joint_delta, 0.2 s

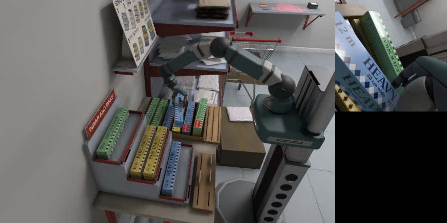R joints 15 60 69 85 149, 555 -131 999, 7 30 -95, -98 -16 -12, 27, tips 15 17 124, 16 73 125, 7 44 67. Torso joints 788. Base. Camera 407 986 1845, 15 -77 -62, -98 -19 -1

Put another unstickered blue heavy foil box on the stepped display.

R468414616406399486t501514498i502487497m500500497 B500500500
